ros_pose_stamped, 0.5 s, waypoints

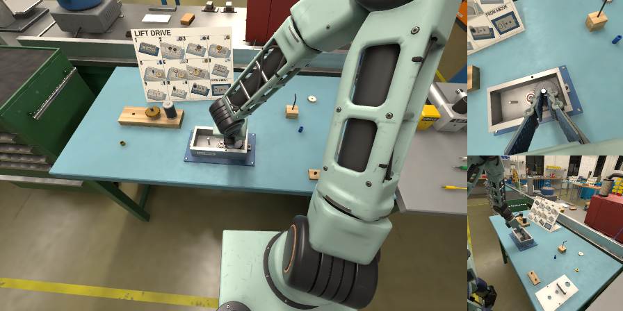R 455 151 95, 47 -4 -88, -7 -100 1, 11. Base. Camera -10 137 692, 54 2 -84, 3 -100 0
pose: {position: {x: 0.4547, y: 0.1509, z: 0.0948}, orientation: {x: 0.970, y: -0.036, z: 0.241, w: 0.012}}
gripper: {position: 0.0112}
base: {forward: 0.0000, left: 0.0000, turn_left: 0.000}

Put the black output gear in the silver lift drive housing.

pose: {position: {x: 0.4542, y: 0.1511, z: 0.0926}, orientation: {x: 0.970, y: -0.036, z: 0.242, w: 0.012}}
gripper: {position: 0.0005}
base: {forward: 0.0002, left: 0.0000, turn_left: 0.000}
